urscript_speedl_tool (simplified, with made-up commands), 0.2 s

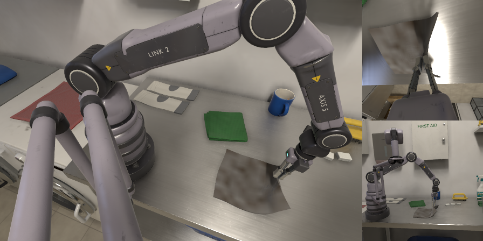R 284 490 272, -13 99 5, 94 14 -30, 3. Camera 569, 0 71 70, 100 0 0

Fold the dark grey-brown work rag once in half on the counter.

speedl(in_tool([-0.001, -0.079, -0.012, 0.04, -0.02, -0.06]), a=5)
rq_move(242)
